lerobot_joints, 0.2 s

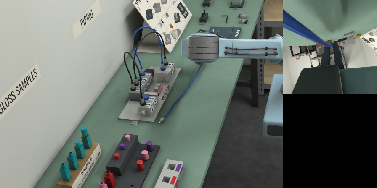R joints 139 -70 112 121 32 25 -122, 479 -177 846, -6 -73 -68, 98 -18 11, 8. Torso joints 492. Base. Camera -4 1584 1901, 35 -76 -55, -93 -33 -15
{"j1.pos": 138.8, "j2.pos": -69.9, "j3.pos": 112.3, "j4.pos": 120.9, "j5.pos": 32.2, "j6.pos": 25.4, "j7.pos": -121.7, "grip.pos": 12, "t1.pos": 491.9, "forward.pos": 0.0, "left.pos": 0.0, "turn_left.pos": 0.0}

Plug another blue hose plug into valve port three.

{"j1.pos": 137.3, "j2.pos": -67.7, "j3.pos": 110.2, "j4.pos": 118.8, "j5.pos": 33.5, "j6.pos": 33.5, "j7.pos": -120.2, "grip.pos": 0, "t1.pos": 492.1, "forward.pos": 0.0, "left.pos": 0.1, "turn_left.pos": 0.0}
